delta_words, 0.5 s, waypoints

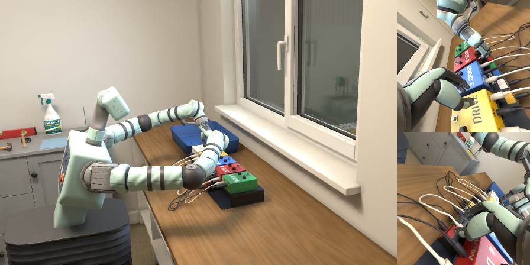R -5 719 1763, -1 100 -1, -42 0 91, 7, tips 13 29 105, 20 48 105, 6 50 106. L 11 658 1930, 0 100 -1, -65 1 76, 20, tips 13 -23 104, 20 -55 105, 6 -56 106. Base. Camera 804, -2 29 96, 100 5 0

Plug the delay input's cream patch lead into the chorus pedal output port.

R right 25 down 2 away 6 tipaway 0 close 7t502521491i499491496m498488494 L right 0 close 1t500499500i500500500m500500500 B500500500
